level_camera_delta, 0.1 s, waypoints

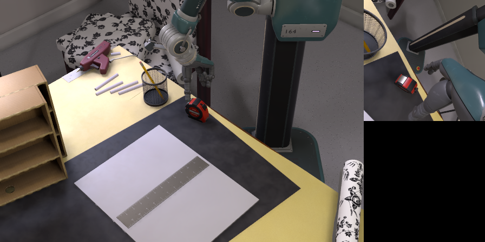R 13 1097 1224, 10 94 -33, 49 24 84, 96, tips 15 -11 123, 23 104 125, 6 102 125, -10 40 66, -22 40 59. Camera 1209, -2 71 71, 100 3 0

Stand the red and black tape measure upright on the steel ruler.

R500547500500500500474t500515501i501484501m500483500r500500499l501500498
